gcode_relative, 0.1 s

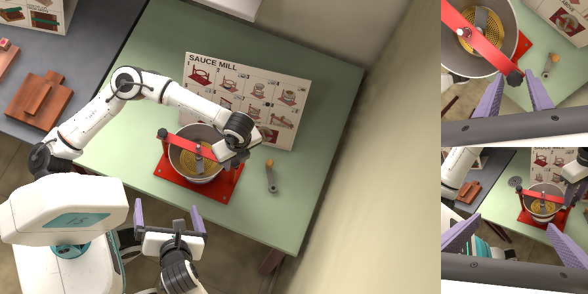R 306 -5 395, 7 74 -67, 89 -35 -30, 128. L 534 114 205, 0 0 -100, 98 18 0, 42. Base. Camera 300 -334 1651, 14 33 -94, 95 -32 2

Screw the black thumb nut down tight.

T2 G91 G1 X0.0 Y0.0 Z0.0 A0.0 B0.0 C-6.5 S23.9
